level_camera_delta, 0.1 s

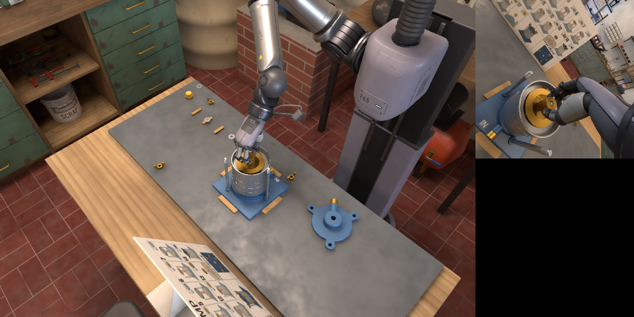R 13 735 593, 1 100 2, -67 2 -74, 16, tips 11 25 104, 20 55 105, 4 54 105, -8 35 47. Base. Camera 1755, -2 78 62, 100 3 0

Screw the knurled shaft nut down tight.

R501499499500572502485t504514496i499491497m500492497r500501500 B500500500
